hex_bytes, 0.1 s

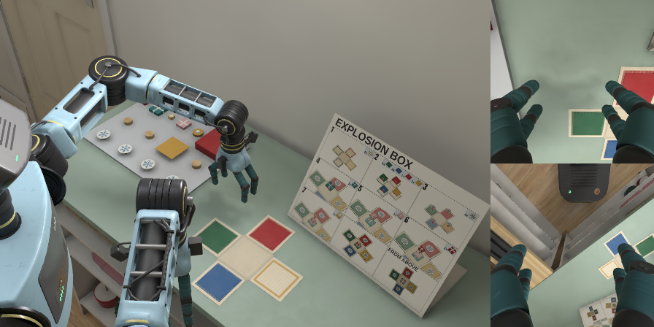R -122 827 569, 0 100 0, -15 0 99, 112, tips 19 -66 131, 19 66 131, -19 66 131, -19 -66 131. L -28 1047 1040, 2 100 0, 76 -1 -65, 83, tips 19 50 131, 19 -50 131, -19 -50 131, -19 50 131. Base. Camera 1121, 0 68 73, 100 0 0

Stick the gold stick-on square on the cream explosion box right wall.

8008008008008008000008008008008008008008008008008008008008306C87FB800800800412800800800800800800800800800800800800800800800
